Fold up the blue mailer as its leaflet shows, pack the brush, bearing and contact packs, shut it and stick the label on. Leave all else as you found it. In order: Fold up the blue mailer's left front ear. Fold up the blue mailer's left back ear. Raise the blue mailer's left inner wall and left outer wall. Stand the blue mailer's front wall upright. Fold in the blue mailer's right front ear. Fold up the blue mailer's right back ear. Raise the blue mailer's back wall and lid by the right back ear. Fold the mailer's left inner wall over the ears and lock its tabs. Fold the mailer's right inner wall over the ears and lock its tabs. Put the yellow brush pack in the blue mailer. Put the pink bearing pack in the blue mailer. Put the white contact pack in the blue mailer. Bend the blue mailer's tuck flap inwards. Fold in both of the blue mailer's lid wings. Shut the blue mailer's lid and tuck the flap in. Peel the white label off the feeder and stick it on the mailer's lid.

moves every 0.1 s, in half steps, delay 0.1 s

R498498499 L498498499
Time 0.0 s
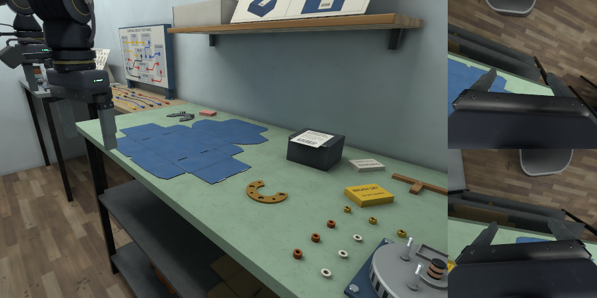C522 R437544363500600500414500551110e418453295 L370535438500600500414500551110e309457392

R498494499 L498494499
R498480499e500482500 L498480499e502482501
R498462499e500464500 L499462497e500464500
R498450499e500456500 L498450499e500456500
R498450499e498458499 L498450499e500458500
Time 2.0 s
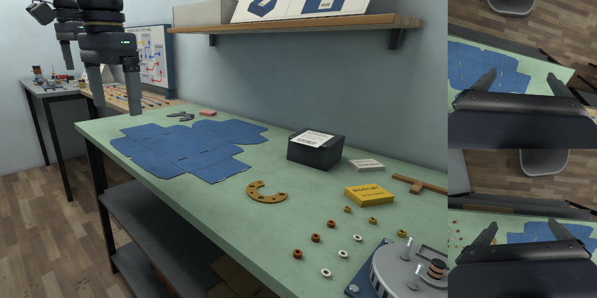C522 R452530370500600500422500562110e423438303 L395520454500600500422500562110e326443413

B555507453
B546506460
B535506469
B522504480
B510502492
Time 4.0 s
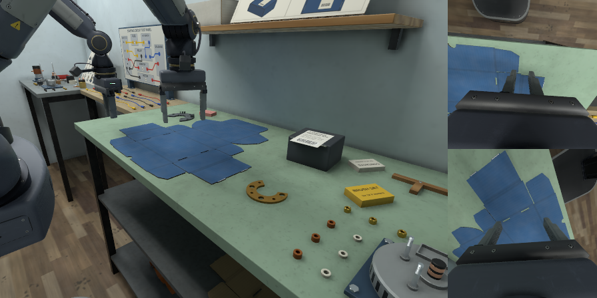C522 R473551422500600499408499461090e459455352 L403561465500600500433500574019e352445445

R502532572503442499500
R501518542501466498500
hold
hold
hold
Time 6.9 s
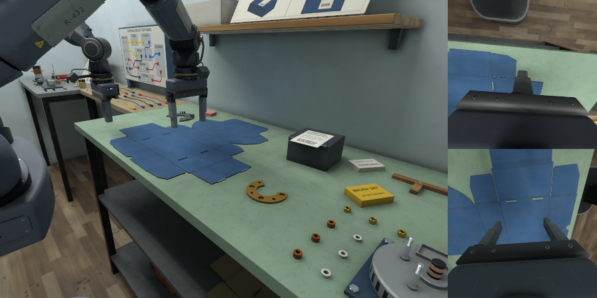C522 R474556435500600500426500433090e463465364 L401564464500600500433500574000e338457464

R499498497
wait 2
Re516514494
Re530526489
Re533532486
Re533534486
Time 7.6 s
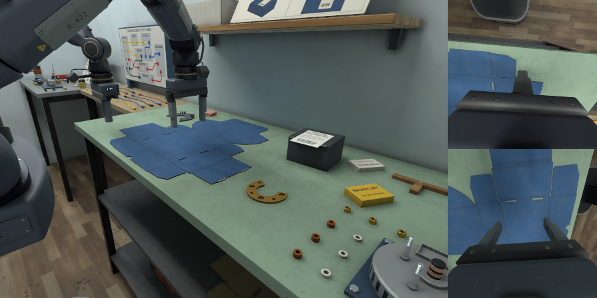C522 R474556435500600500426500433090e466467363 L401564464500600500433500574000e338458464

Re532536488
Re530536489
hold
hold
hold
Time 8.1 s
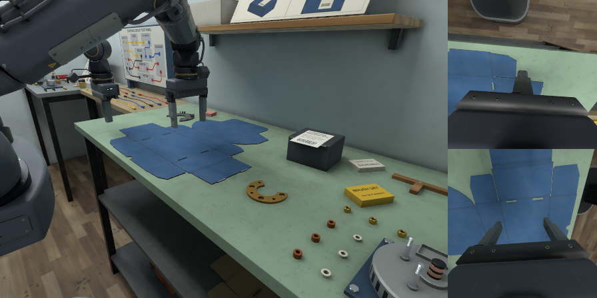C522 R474556435500600500426500433090e473475360 L401564464500600500433500574000e338458464

R499534502 L500514500
R501572506e515542520 L500532500
R500594507500498500500e518554524 L502540501
R501588506e513550523 L503536499
R499570502 L502536501
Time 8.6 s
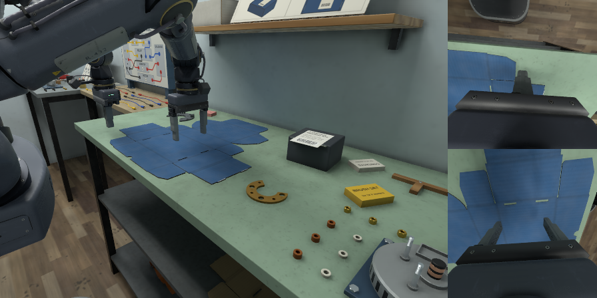C522 R474569436500600500426500432090e475482363 L401569465500600500433500574000e341460467

R500542500 L502532501
R498520499 L500520500500498500500
hold
hold
hold
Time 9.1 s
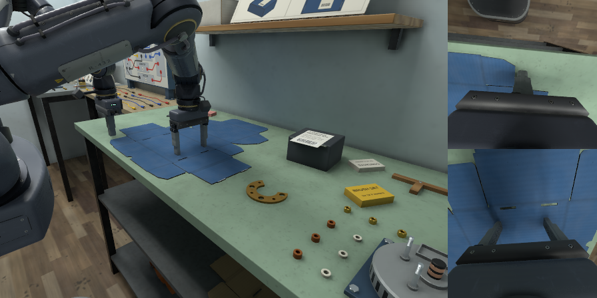C522 R474578437500600500427500432090e476487365 L401576465500600500432500573000e344464470

R499516497 L499512497
R499518497 L502522497
L510516490
L517504482
L513502485
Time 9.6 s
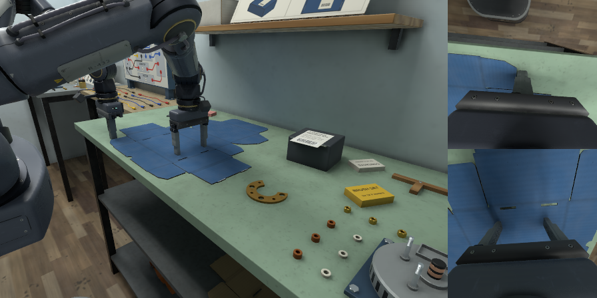C522 R474578437500600500427500432090e476487366 L402579464499600500432500573000e347466471

R498518499 L509500487
L507492490
L508482488e489496498
L511470488e487490494
L512462486e488484489
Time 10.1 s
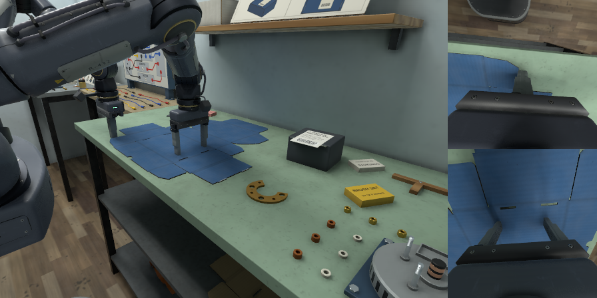C522 R474578437500600500427500432090e476487365 L403577463499600500432499573000e347465470

L519454479e493478486
L527452470e500480483
L539460457e515488486
L548478448
L555494443
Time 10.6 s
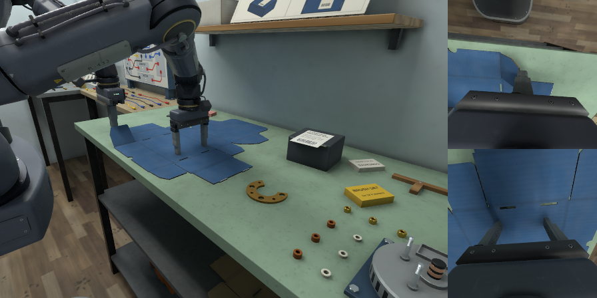C522 R474578437501600499427500432090e477488366 L408565458498600501432498573000e347460466

L552502446498500496500
L544506450495500494500
L540514452491500492500
L536528457488500489500
L531538465486500485500e520536523
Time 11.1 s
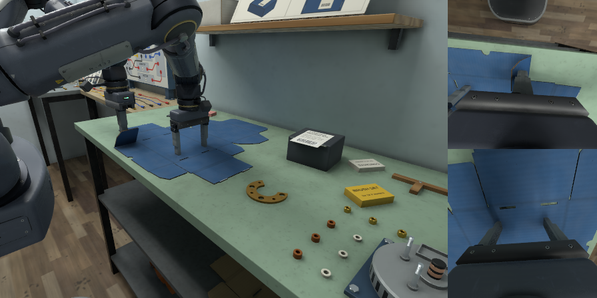C522 R474578437500600500427500432090e476488366 L421568443504600496432506573000e358463466

L521542476487500487500
L510534485493502493500
L488502497507502505500
L463468504519500515500
L441462494522498510500
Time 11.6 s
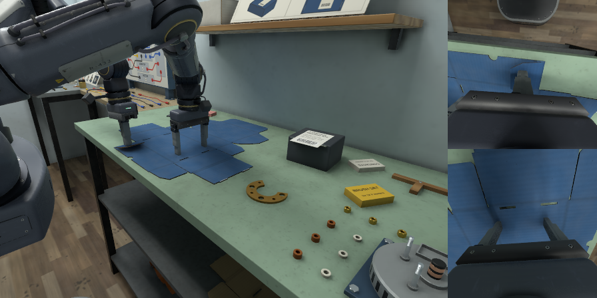C522 R474578437500600500427500432090e476487366 L423574439507599493433510573000e363468468

L429476483521498502500
L432492497517500492500e461458471
L445504516512500489500e460474485
L467506516507500493500
hold
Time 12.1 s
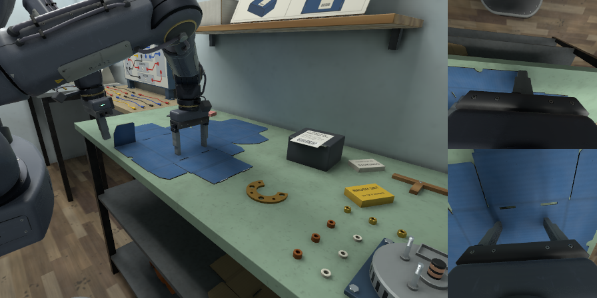C522 R474578437500600500427500432090e476487366 L407570440510599509432500573000e355456460

hold
L500500500500500500500
L498500499
hold
hold
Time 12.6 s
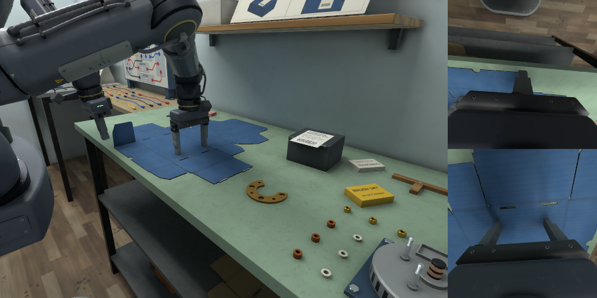C522 R474578437500600500427500432090e476487366 L407570440510599509432500573000e354455459

L510494510
L523488520
L526476522
L526466522
L530462527
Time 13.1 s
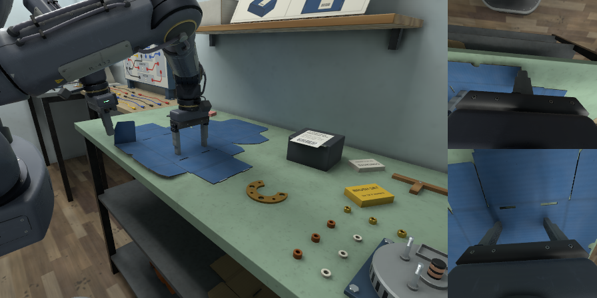C522 R474578437500600500427500432090e476487366 L411567444510599509432500573000e353455460

L534466532
L535474534
L531480533
L503490541499500502500
L479500556498500503500e469512517
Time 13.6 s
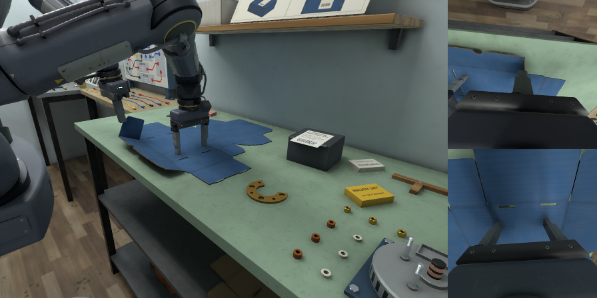C522 R474578437500600500426500433089e476488366 L418559452509599508432500573000e351455460

L489510573495500504500
L516518583494500505500
L534526586495500507500
L540532587497502505500
L536542592497500505500
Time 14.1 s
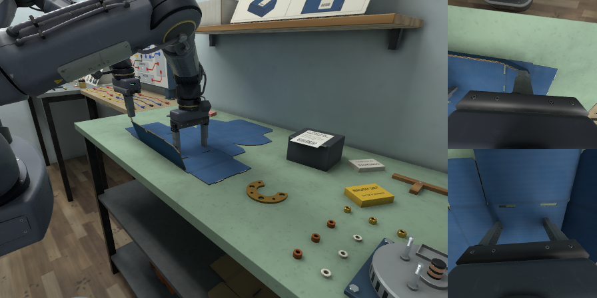C522 R474578437500600500426500433089e476488366 L421560471504600503432501573000e350462467

L529548600499500509500
L527550598502500508500e545570533
L551528578501500503500e552566523
L559524569e560564514
L565524564e568566507
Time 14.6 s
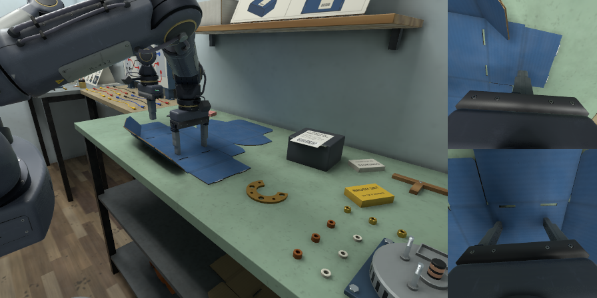C522 R474578437500600500426500433089e476487366 L432569494500600499432501573000e361479476

L556530553e561564503
L541534535
L522522517
L508508506
hold
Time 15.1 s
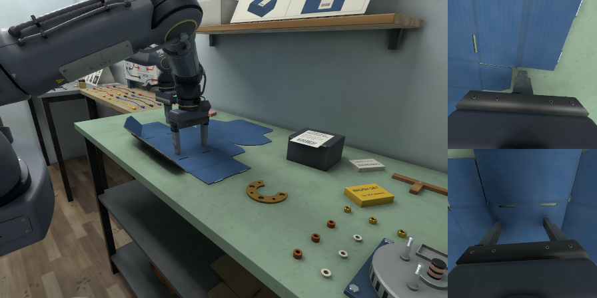C522 R474578437500600500426500433089e476487366 L444576504500600500432500573000e374493476

hold
L512494503500504500500
L523492509500508500500
L526498508500508500500
L520506506500506500500
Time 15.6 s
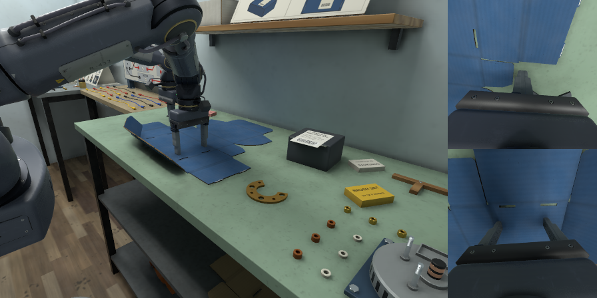C522 R474578437500600500426500433089e476487366 L447575505500600500435500576000e377495476

L511516502500504500500
L504522498
L507516490
L512504482
L512502482
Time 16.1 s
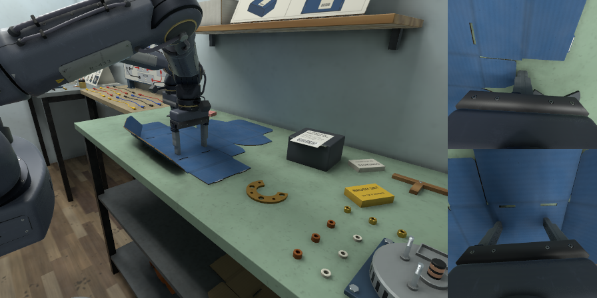C522 R474578437500600500426500433089e476487366 L450579505500600500436500577000e381499474

L507500490
L507492490
L507480490
L509470487
L511464483
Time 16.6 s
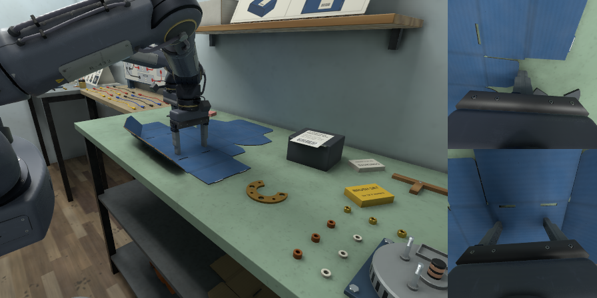C522 R474578437500600500426500433089e476487366 L451577504499600500436499577000e382498474

L517456475
L525452466
L537462453
L544480443
L549496434e528508480
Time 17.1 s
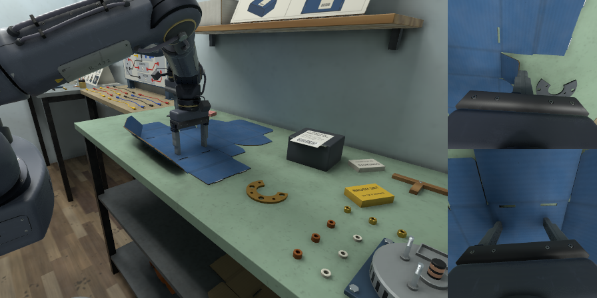C522 R474578437500600500426500433089e476487366 L456565499499600501436499577000e384492470

L545502441499500497500
L542504449495500494500
L538514451491500492500
L535528456488500489500
L528538463485500487500
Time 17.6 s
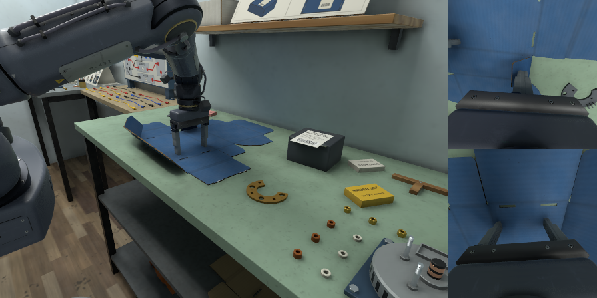C522 R474578437500600500426500433089e476487366 L468568483504600496437506577000e391494466

L519542476486500488500
L508536484
L485502497507500505500
L458466505519500515500
L435458492519500515500
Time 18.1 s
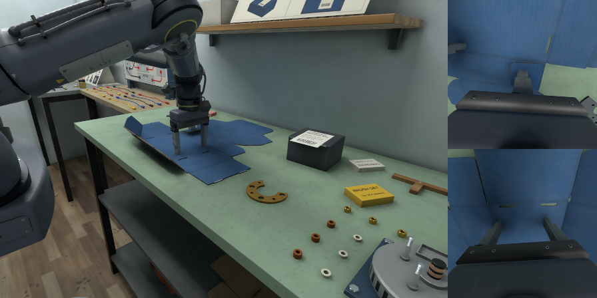C522 R474578437500600500426500433089e476487366 L469574479507599492437510577000e391498467

L418472475512500511500e444434515
L407488495
L403496526
L405500551499500502500
L411502560
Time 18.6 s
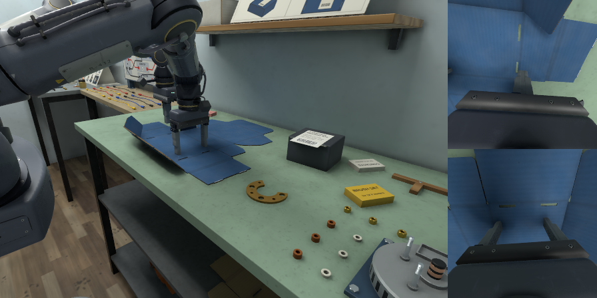C522 R474578437500600500426500433089e476487366 L445569481501600500436500577000e375482471

L412502566e427490525
L413504567e429496522
L414508570e434498518
L418516567e441504516
L431528555
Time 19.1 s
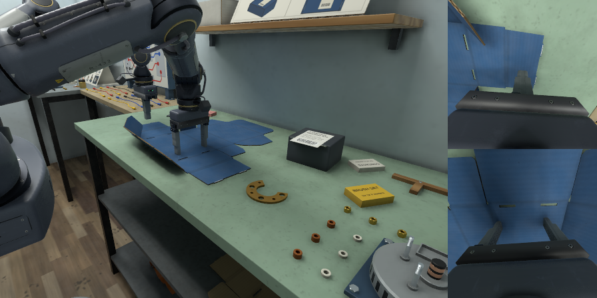C522 R474578437500600500426500433089e476487366 L422570499500600500437500577000e356479477

L452536538
L474524521
hold
hold
hold
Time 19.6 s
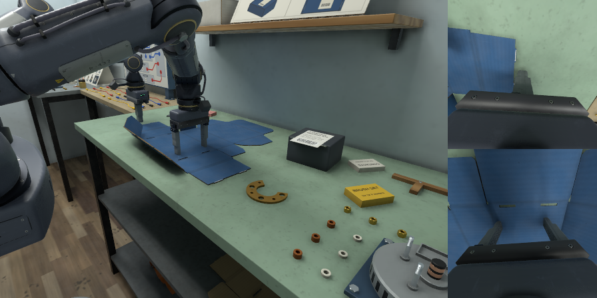C522 R474578437500600500426500433089e476487366 L413576507500600500437500577000e349481480

hold
L501512498
L502524497
L509518487
L515504481
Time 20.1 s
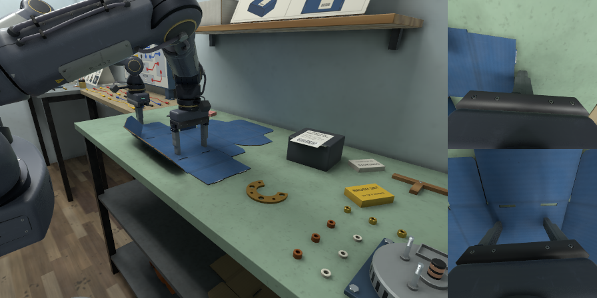C522 R474578437500600500426500433089e476487366 L413579506500600500437500577000e350482480

L514502483
L508500488498500499500
L506492492493500493500
L507480490485500487500
L509470487478500483500
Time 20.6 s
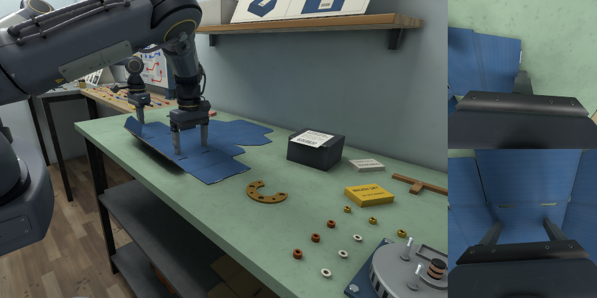C522 R474578437500600500426500433089e476487366 L415578505502600497436504577000e350482480

L511464483473502479500
L517460478471502475500
L525458471471500475500e466522511
L535456456479500481500e482510505
L545458444488500489500e502494497
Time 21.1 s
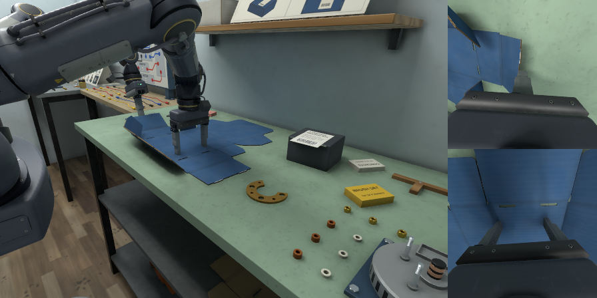C522 R474578437501600499426500433090e476487366 L418568501520595475440533573000e341485482

L550472437493500495500
L547488442
L529524464
L512556486
L497568501503500502500
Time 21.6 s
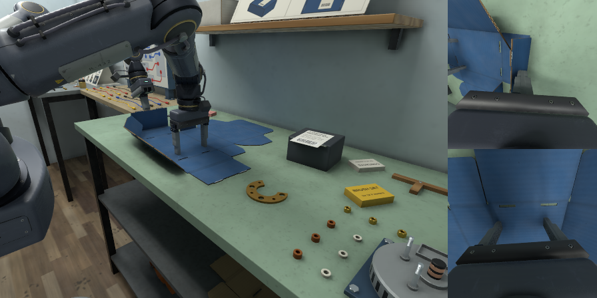C522 R474578437500600500426500433090e476487366 L428567489523593471441537572000e345484482

L492564504507500505500
L499540497
L507518490
L510500485498500499500
L511488483497500498500
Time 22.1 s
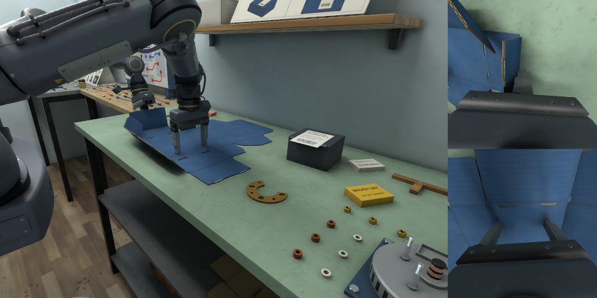C522 R474578437500600500426500433090e476487366 L427577490521594474440534573000e347489483

L515466479495500497500e494494498
L521448473495500494500
L525444466493500493500
L531446461490502493500
L537456453490502493500
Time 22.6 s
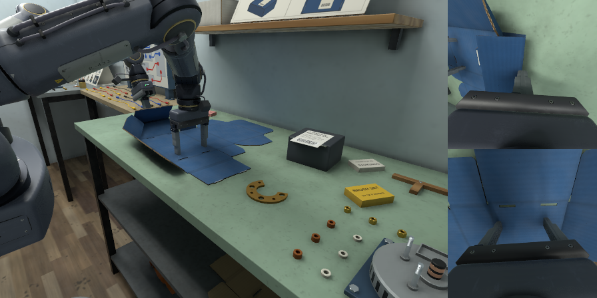C522 R474578437500600500426500433090e476487366 L430566486524592470441538571000e346485482

L539468449493500493500
L543480447495500494500
L538494451493502495500
L527504468
hold
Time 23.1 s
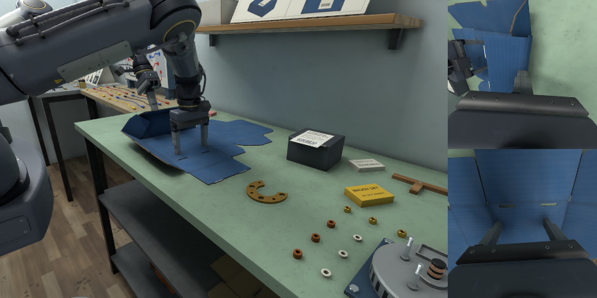C522 R474578437500600500426500433090e476488366 L439558475529589464444546569000e349482480

hold
hold
L495494482513522499540
L490474464526546498540e505472486
L488466451530556499540e508466481
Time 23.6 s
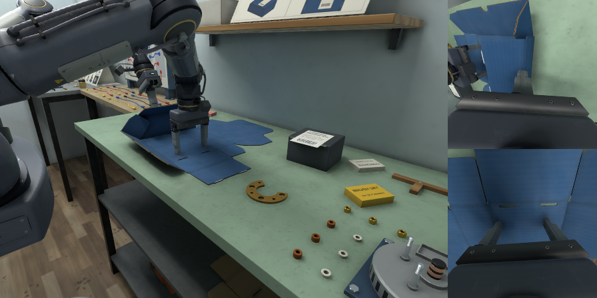C522 R474578437500600500426500433090e476487366 L440556472526591466452542577000e350481480

L486466449533560498540e510462478
L486480449531558497540e509468480
L487490445531558497540e511472481
L488498443531558497540
L487504445531560497538
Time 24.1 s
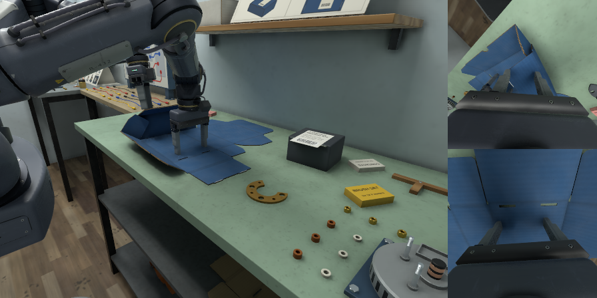C522 R474578437500600500426500433090e476487366 L436551458515598484503516599059e352472474

L487508445531560497500
L488514446531558497500
L488532451530558499500e528494488
L488550453530558499500e536506493
L488570461526550498500e544516496
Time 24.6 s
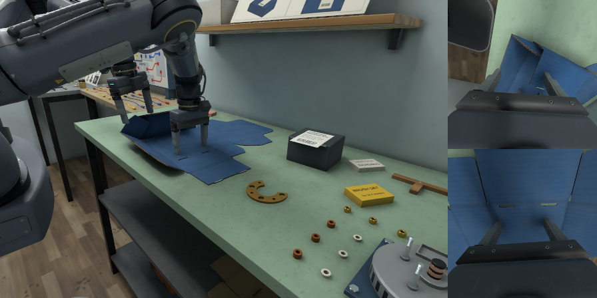C522 R474578437500600500426500433090e476487366 L433556444514599506555487583090e358467469

L489582466523544499500e552524499
L489580480513526502500
L486574493504510505500
L482552502
L481532504494494508507
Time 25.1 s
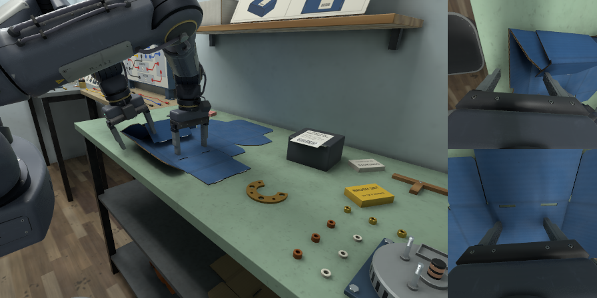C522 R474578437500600500426500433090e476487366 L434572437523596516577472558091e369471468

hold
hold
hold
hold
hold
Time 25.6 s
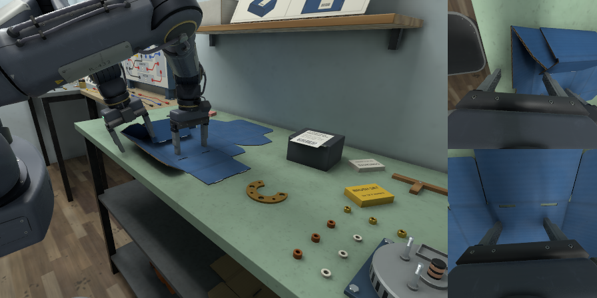C522 R474578437500600500426500433090e476488366 L433573436523596515577473557091e370472468

L483504510
L483492503
L487482498
L485478487
L475482480
